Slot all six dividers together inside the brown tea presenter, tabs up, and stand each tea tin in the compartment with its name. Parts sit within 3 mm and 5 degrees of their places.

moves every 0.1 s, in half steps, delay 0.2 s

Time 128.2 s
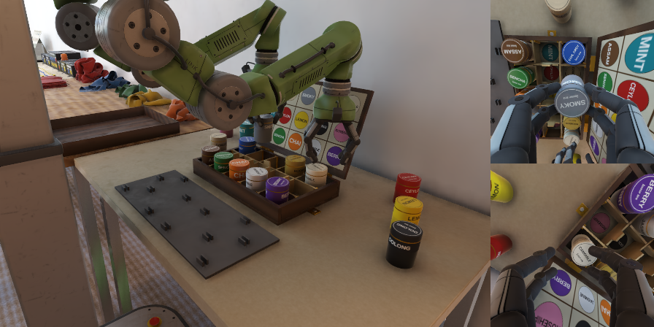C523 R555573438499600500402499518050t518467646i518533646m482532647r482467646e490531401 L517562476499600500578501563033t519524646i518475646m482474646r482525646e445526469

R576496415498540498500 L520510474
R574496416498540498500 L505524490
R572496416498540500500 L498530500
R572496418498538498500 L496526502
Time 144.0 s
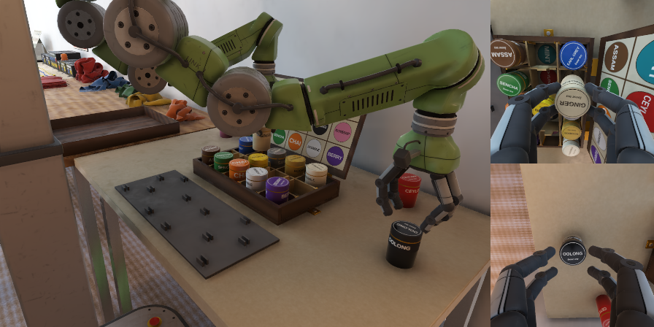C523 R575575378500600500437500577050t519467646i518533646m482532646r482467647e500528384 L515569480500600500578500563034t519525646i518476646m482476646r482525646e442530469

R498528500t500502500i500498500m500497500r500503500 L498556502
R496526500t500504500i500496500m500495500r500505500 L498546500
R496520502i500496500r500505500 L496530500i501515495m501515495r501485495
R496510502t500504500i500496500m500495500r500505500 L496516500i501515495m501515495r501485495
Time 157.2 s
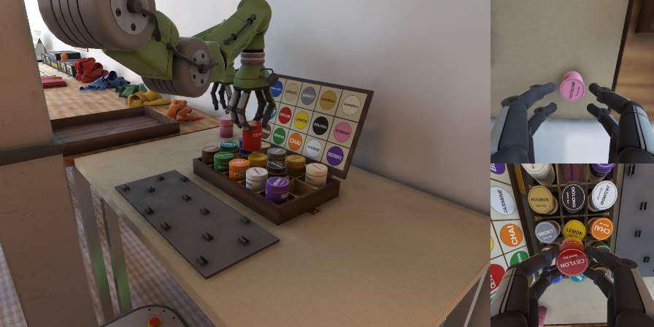C523 R506561466501600500421501439036t519474646i518526646m482524646r482476646e473517399 L486574557500600499437500577050t519533646i518467646m482467646r482533647e436523499

R498524500e500504498
R500524498e500510498 Le500498500
R500516498500500500500
hold
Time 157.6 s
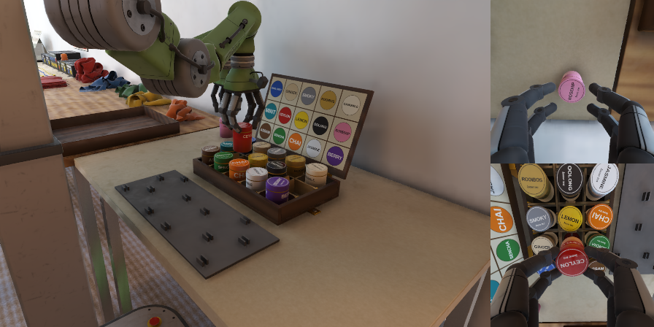C523 R501564469500600500422500437036t519474646i518526646m482524646r482476646e473518399 L486575557500600500437500577050t519533646i518467646m482467646r482533647e436524499

hold
hold
hold
hold
R500500496 L500496496
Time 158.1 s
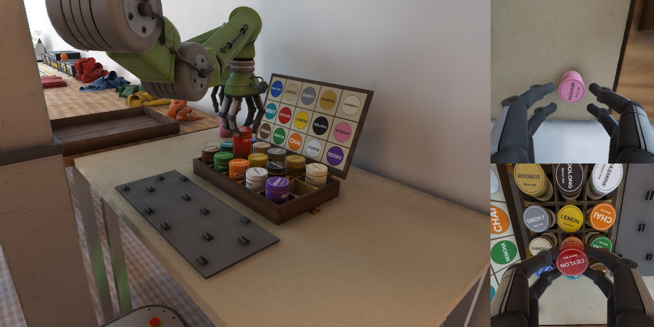C523 R501566469500600500422500437036t519474646i518526646m482524646r482476646e473519399 L486576557500600500437500577050t519533646i518467646m482467646r482533647e436524499

hold
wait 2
R500506500 L498514498
R500518502 L498528498
R500534500t499511496i501484495m501486495r501516495 L498536498
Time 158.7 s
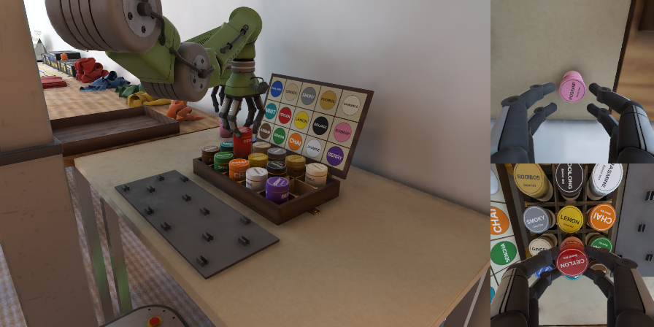C523 R501566469500600500422500437036t519474646i518526646m482524646r482476646e472519399 L486575557500600500437500577050t519533646i518467646m482467646r482533647e436524499

R498544498 L498532498t500498500i500502500m500503500r500497500
R498546498 L498526498t500495500i500504500m500505500r500495500
R498542498 L498518498r500495500
R498534498 L498512498t500495500i500504500m500505500r500495500
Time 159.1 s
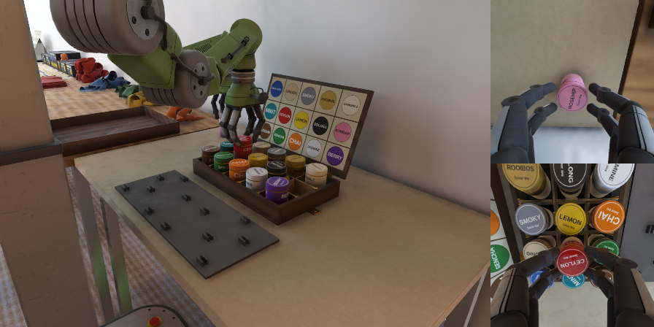C523 R501574469500600500422500437036t518474646i518526646m482524646r482476646e472522399 L486583557500600500437500577048t519532646i518468646m482468646r482532647e436526498

R500522498 Lt500496500i500504500m500505500r500495500
R500514498 Lt500496500i500504500m500505500r500499500
R500508498t500508498i501488497m501489497r501512497 Lt500501500i500504500m500499500
R498504498t500503499i500496499m500496499r500504499 Li500504500m500499500r500501500
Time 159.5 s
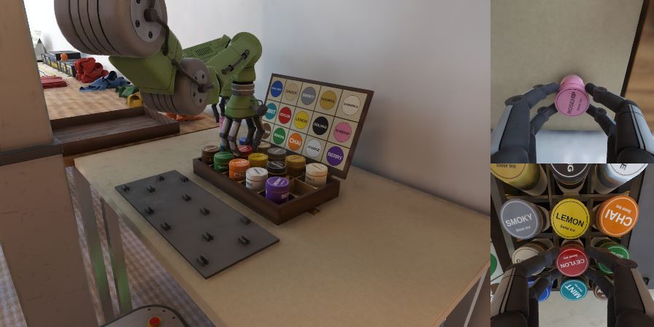C523 R501580469500600500422500437036t518474646i518526646m482524646r482476646e472525398 L486585557500600500437500577038t519526646i518472646m482473647r482527647e435526498

R498502498t500499500i500501500m500501500r500499500 L500496498t500496499m500506498r500494498
Rt500499500i500501500m500501500r500499500 L500476498t500491498i500510498m500513497r500487497
Rt500499500i500501500m500501500r500499500 L500448498t500490498i500511497m500514497r500486497
L499416490i500512496m500514496r500486496
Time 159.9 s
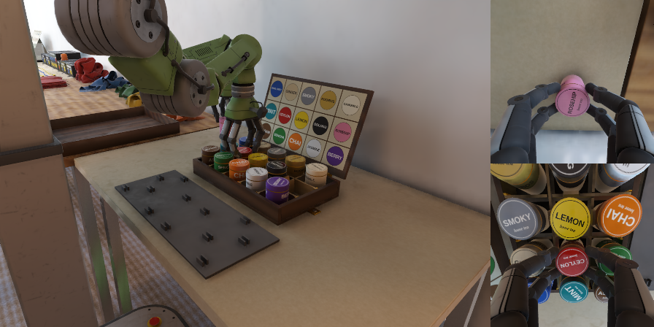C523 R501581470500600500422500437038t519473646i518527646m482525646r482475647e472526398 L486585557500600500437500577036t519526646i518474647m482473646r482527647e435526498

R500498496 L498400478t499491498i500513496m500515496r500485496
R500488496 L499408446t499490497i500515495m500517495r500483495
R498474496 L500430416498500500500i500515495m500517495
R498458498 L500462394
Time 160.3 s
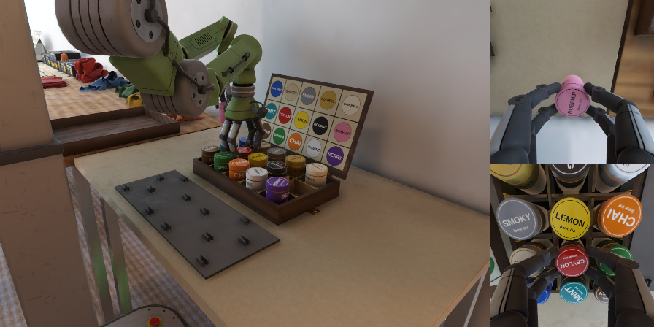C523 R501581469500600500422500437040t519472646i518528646m482526646r482474647e472526398 L485568554500600501437500577033t519524646i518476646m482474646r482526646e435523497

R503452494e502492504 L501484384r500483495e470496435
R528466476m500502500r500498500 L505496380
R558486455 L511498380
R580498437t500499500m500502500r500498500 L521502381
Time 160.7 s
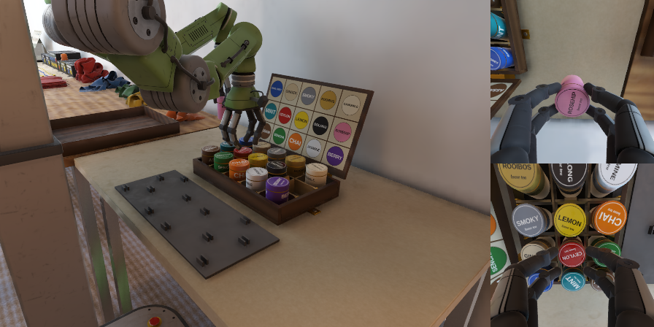C523 R502573469500600500422500437040t519472646i518528646m482526646r482474647e472524398 L486561533501600501437500577032t519524646i518476646m482474646r482526646e430523486

R589498428i500501500 L533500382
R593496426 L542498387
R593498424 L548498392
R593496426 L552498394
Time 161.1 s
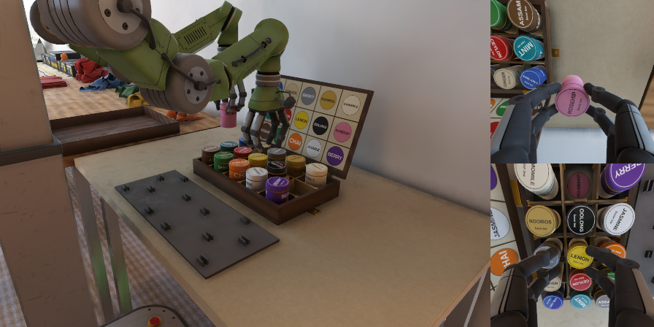C523 R518572456500600501422500437041t519471646i518528646m482528646r482472647e473523395 L491561509500600501437500577032t519524646i518476646m482474646r482526646e426524476

R591496426 L554500394
R589496422 L556500395
R590496420 L554498394
R588496418 L554498394
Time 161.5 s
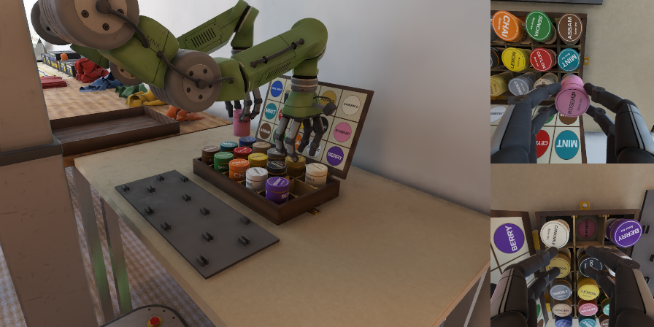C523 R537572441499600501422500437042t519471646i518529646m482528646r482472647e477522394 L502561488500600501437499577032t519524646i518476646m482474646r482526646e431525471

R586496415 L554498394
R584496413 L554498394
R582496415 L554496396
R582496415e555472491 L554498396
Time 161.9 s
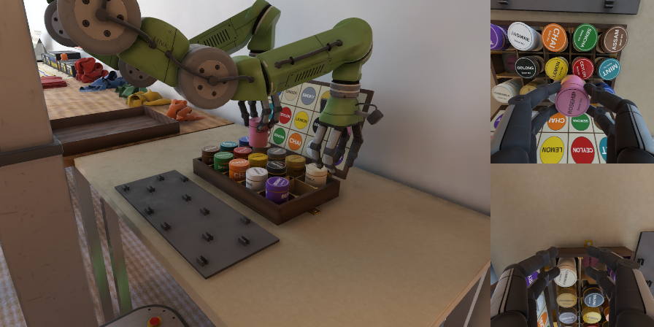C523 R556572424499600501422500437042t519471646i518529646m482528646r482472647e484520394 L513561467500600501437499577032t519524646i518476646m482474646r482526646e439525465

R578494419 L556498397
R564494432 L554498396
R549496448 L551496400
R527496472 L542496417
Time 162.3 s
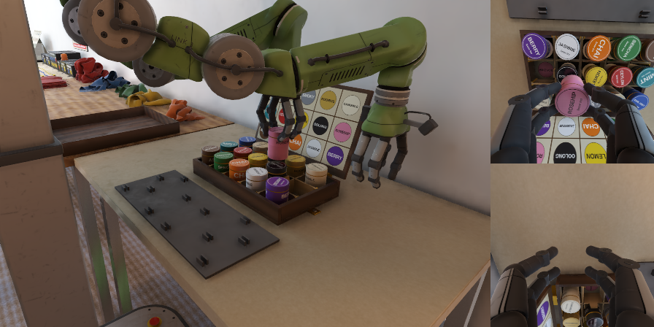C523 R572571407499600501422500437042t519471646i518529646m482528646r482472647e495516393 L525562446499600501437499577032t519524646i518476646m482474646r482526646e451523458

L530498438
L515510467
L503524488
L496530500
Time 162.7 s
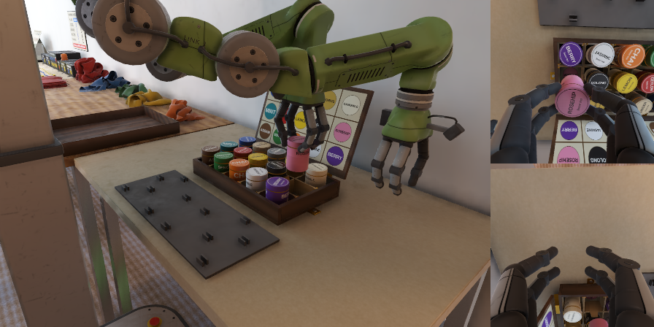C523 R578571402500600500422500437042t519471646i518529646m482528646r482472647e501514391 L533562430499600501437499577032t519524646i518476646m482474646r482526646e460518450

L496526502
L498514502
hold
hold
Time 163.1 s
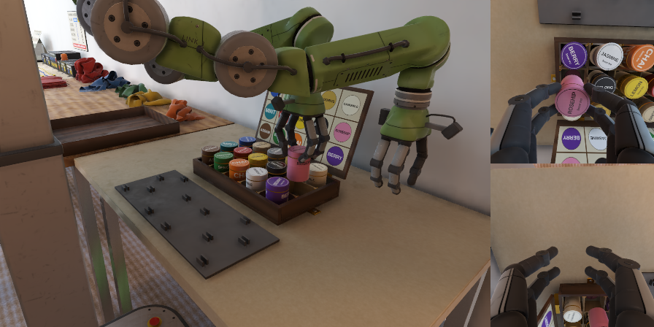C523 R577571402500600500422500437042t519471646i518529646m482528646r482472647e501514392 L533568430500600500437500578032t519524646i518476646m482474646r482526646e460520449

hold
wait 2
R496498502
R496498504 L496498504
hold
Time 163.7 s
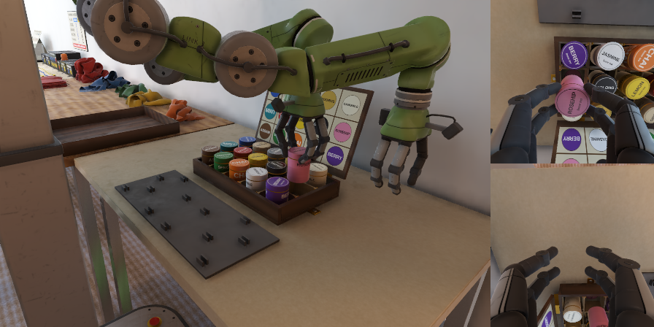C523 R577571402500600500422500437042t519471646i518529646m482528646r482472647e501514392 L534568430500600500437500577032t519524646i518476646m482474646r482526646e460520449

hold
hold
L496508500t500489497
L494520497
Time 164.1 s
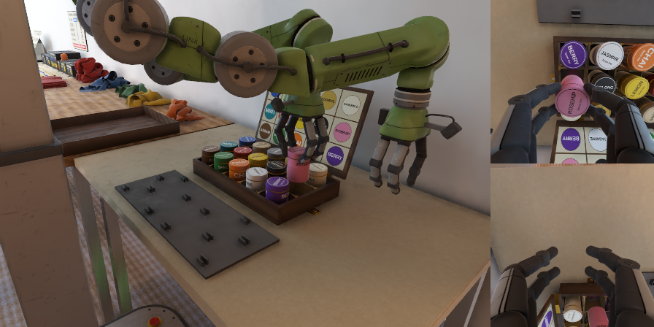C523 R577571402500600500422500437042t519471646i518529646m482528646r482472647e501514392 L533568430500600500437500577032t519524646i518476646m482474646r482526646e460520449

L494534497
L496542500
L498546502
L498542502
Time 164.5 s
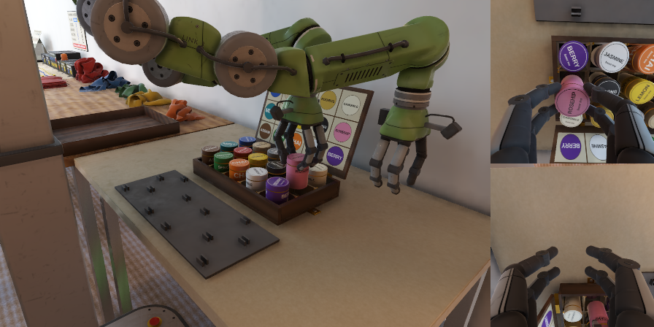C523 R577571402500600500422500437042t519471646i518529646m482528646r482472647e501514392 L533573430500600500437500577032t519524646i518476646m482474646r482526646e459522449

L498532500
L496522500
L496512500
L496508500t499492497i500511497m500513496r500487496
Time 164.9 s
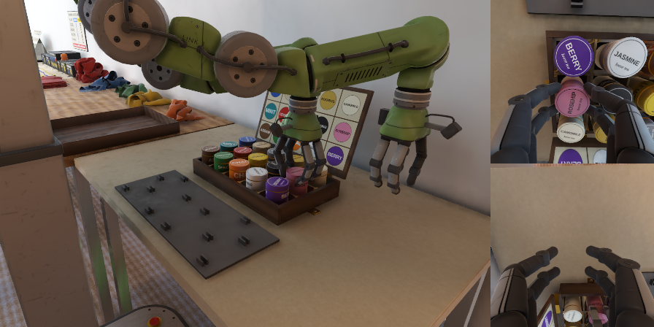C523 R577571402500600500422500437042t519471646i518529646m482528646r482472647e501514392 L533581430500600500437500577032t519523646i518476646m482474646r482526646e458523450

Lt500497499i500504499m500505499r500496499
L496502502t500501500i500499500m500499500r500501500
L496502502t500501500i500499500m500499500r500501500
Lt500502500i500498500m500498500r500502500
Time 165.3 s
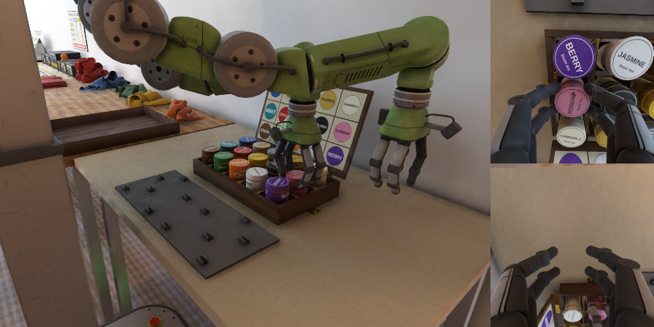C523 R577571402500600500422500437042t519471646i518529646m482528646r482472647e501514392 L533583430500600500437500577033t519524646i518475646m482474646r482526646e458523450

Lt500502500i500498500m500498500r500502500
Lt500502500r500502500
L498486502
L498470500
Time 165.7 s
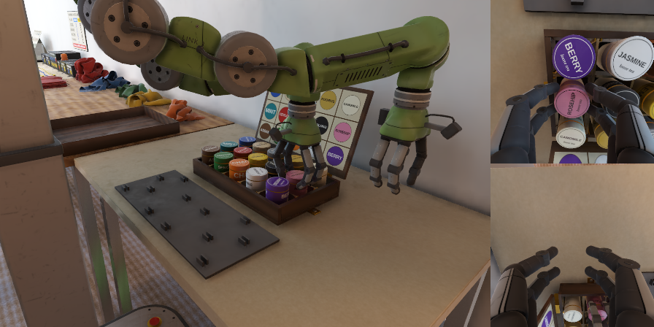C523 R577571402500600500422500437042t519471646i518529646m482528646r482472647e501514392 L533583430500600500437500578038t519526646i518473646m482471647r482528647e458524450

L498452500
L493448505m500501500r500499500
L481462528t499501500
L465484557
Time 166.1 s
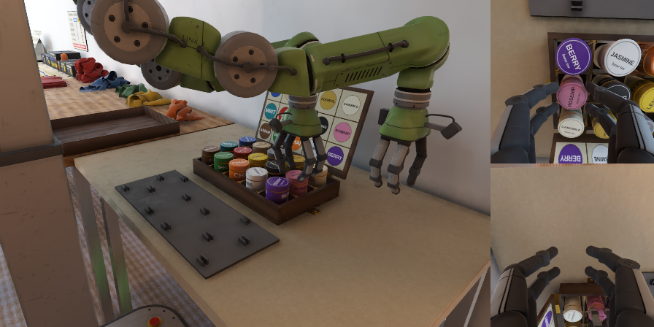C523 R577571402500600500422500437042t519471646i518529646m482528646r482472647e501514392 L533577430501600500437500577040t519527646i518472646m482471647r482529647e458523450

L450496582
L445496593i500499500
L443496597
L443496599
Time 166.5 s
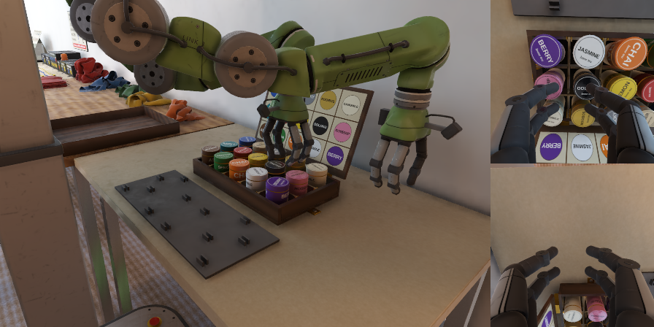C523 R577571402500600500422500437042t519471646i518529646m482528646r482472647e501514392 L526573442501600500437501577041t518528646i518472646m482471647r482528647e452527455

L441498599
L443498597
L443498597
L443498597
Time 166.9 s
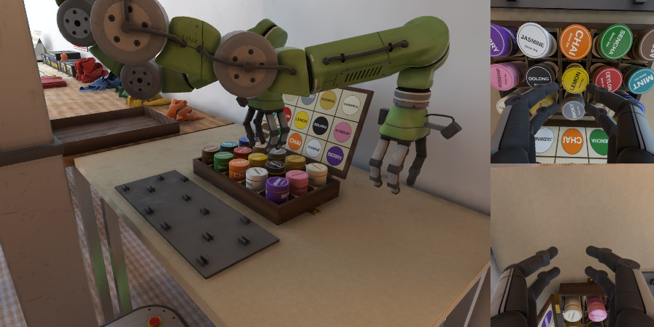C523 R577571402500600500422500437042t519471646i518529646m482528646r482472647e501514392 L515573462501600499437501578041t518528646i518471646m482471647r482528647e441532462

L441498599
L441496597
L443496597
L443498599
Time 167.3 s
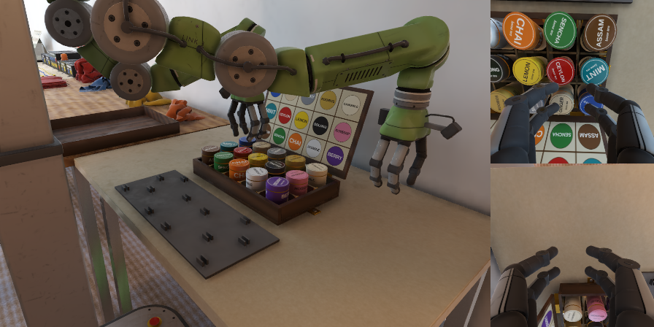C523 R577571402500600500422500437042t519471646i518529646m482528646r482472647e501514392 L503572481501600499437501578042t518528646i518471646m482471647r482528647e432534468

L443498599
L441498599
L443496597
L443498593
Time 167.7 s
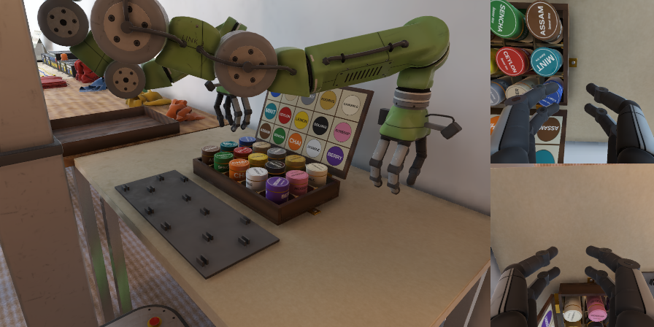C523 R577571402500600500422500437042t519471646i518529646m482528646r482472647e501514392 L492571501501600499437501578042t518528646i518471646m482471647r482528647e425533472

L453498578
L465498557
L479498530
hold
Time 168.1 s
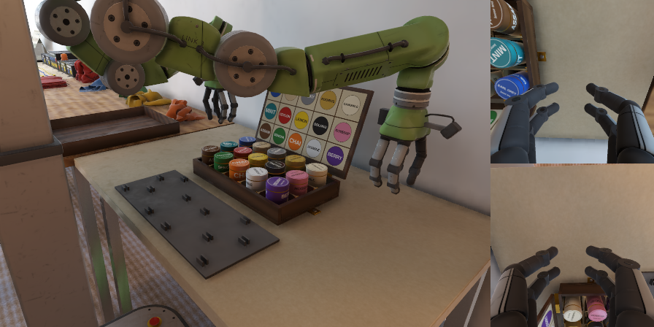C523 R577571402500600500422500437042t519471646i518529646m482528646r482472647e501514392 L482571518501600499437501577042t518528646i518471646m482471647r482528647e422532475

hold
hold
hold
hold
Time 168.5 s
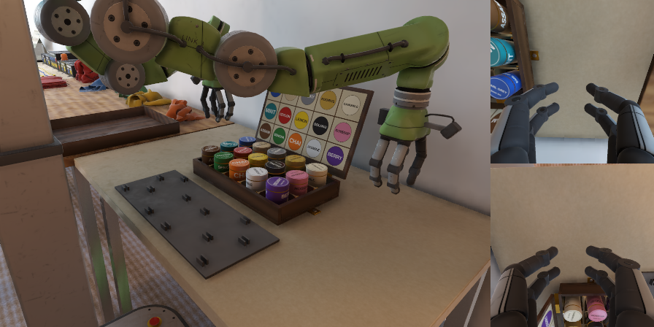C523 R577571402500600500422500437042t519471646i518529646m482528646r482472647e501514392 L480571521500600500437500577042t518528646i518471646m482471647r482528647e422532476

L500500500
hold
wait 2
L506500482500512500500t500502500i500499500m500499500r500502500
L515500465500524500500
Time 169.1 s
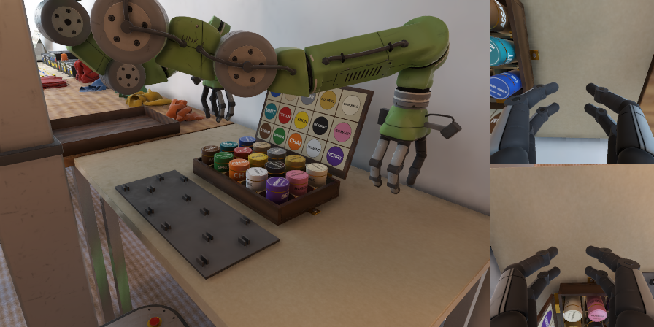C523 R577571402500600500422500437042t519471646i518529646m482528646r482472647e501514392 L481571521500600500437500577042t518528646i518471646m482471647r482528647e422532476

L520498452500532500500
L523498448500536500500m500499500
L523498446500538500500
L523500446498538500500
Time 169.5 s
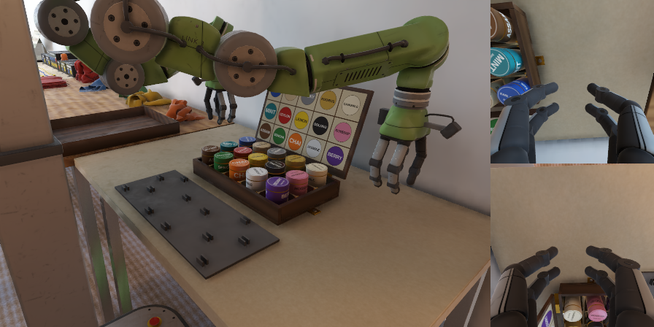C523 R577571402500600500422500437042t519471646i518529646m482528646r482472647e501514392 L484571515500600500448500585044t518530646i518471646m482471647r482530647e422532475

L523498448498538500500
L525498448498538498500
L525498448500538498500
L523500448500538500500
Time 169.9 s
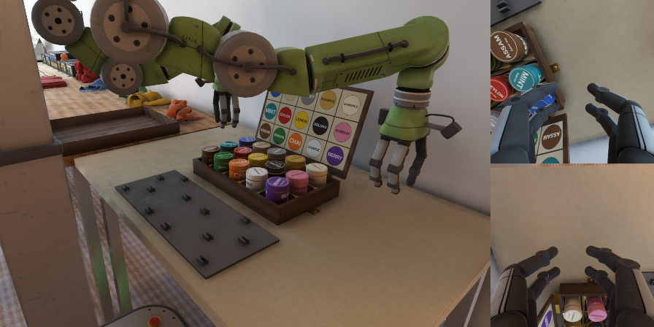C523 R577571402500600500422500437042t519471646i518529646m482528646r482472647e501514392 L489571504499600500473500596044t518530646i518470646m482470647r482530647e423531472

L523500446500538500500
L523498446498538500500
L523498448498538498500
L523498448498538498500
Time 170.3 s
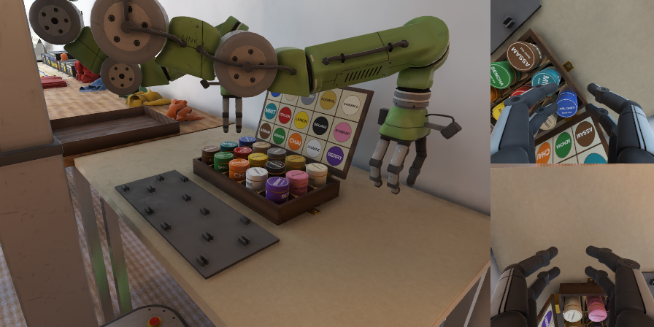C523 R577571402500600500422500437042t519471646i518529646m482528646r482472647e501514392 L494571493499600500500500600044t518530646i518470646m482470647r482530647e424531470

L523498448500536500500
L523498448500536500500
L523498448498538500500
L523498446498538498500
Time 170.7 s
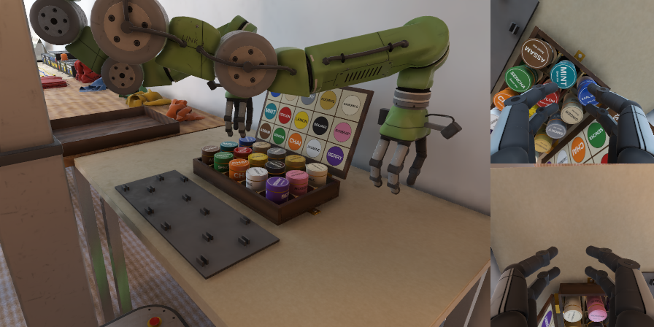C523 R577571402500600500422500437042t519471646i518529646m482528646r482472647e501514392 L500571482500600500526500596044t518530646i518470646m482470647r482530647e427530468

L523498446498538498500
L523500448500538500500
L523500448500538500500
L523498448498538498500
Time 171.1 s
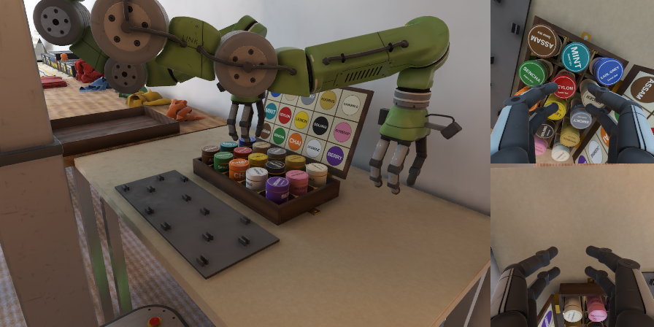C523 R577571402500600500422500437042t519471646i518529646m482528646r482472647e501514392 L505571471500600500551500586044t518530646i518470646m482470647r482530647e431529466

L520498452498534498500
L518498459500530500500
L510508475500518500500
L503516490
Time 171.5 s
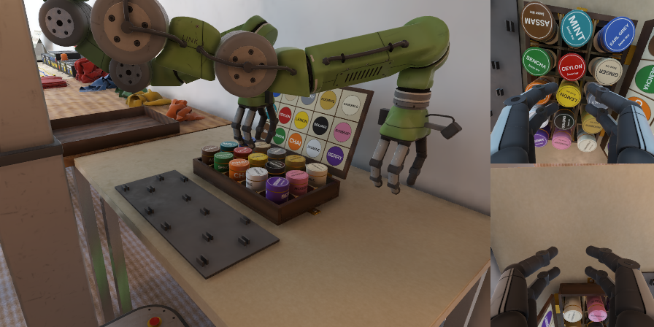C523 R577571402500600500422500437042t519471646i518529646m482528646r482472647e501514392 L510571461500600500572500570044t518530646i518470646m482470647r482530647e435527463

L498514500
L498504502
hold
hold
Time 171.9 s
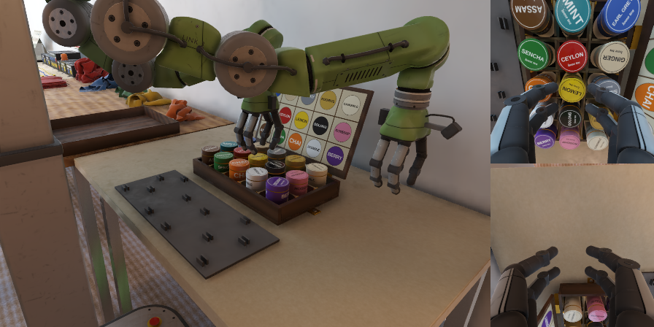C523 R577571402500600500422500437042t519471646i518529646m482528646r482472647e501514392 L512573457499600500577500564044t518530646i518470646m482470647r482530647e437528462

L496506500
L496516500
L496524502
L498528502t500498500i500502500m500503500r500497500
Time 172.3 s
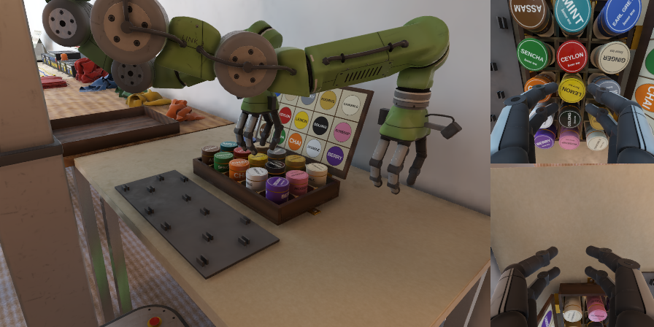C523 R577571402500600500422500437042t519471646i518529646m482528646r482472647e501514392 L512574457499600500577500564044t518530646i518470646m482470647r482530647e437528462

L498526502t500495500i500504500m500505500r500495500
L498520500
L498512500t500495500i500504500m500501500r500495500
Lt500499500i500501500m500501500r500499500
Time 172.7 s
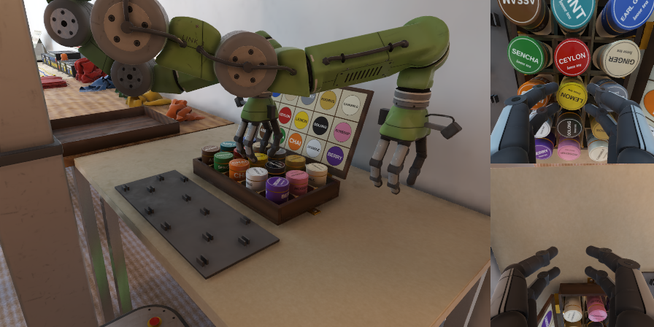C523 R577571402500600500422500437042t519471646i518529646m482528646r482472647e501514392 L512579458499600500577501564041t518528646i518472646m482472647r482528647e436530462

L496502500t500496499i500507499m500508498r500493498
Lt500492497i500513496m500515496r500487496
Lt500489497i500517495m500518495r500483495
L498498500t500489497m500516495
L498492500i500515496
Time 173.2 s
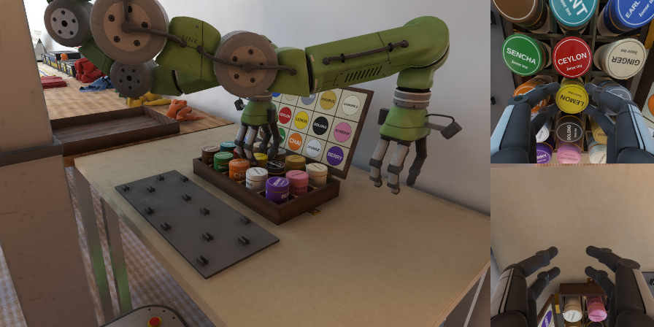C523 R577571402500600500422500437042t519471646i518529646m482528646r482472647e501514392 L512581457500600500577500564035t519525646i518475646m482475646r482525646e436531462

L498486500
L498486502
hold
hold
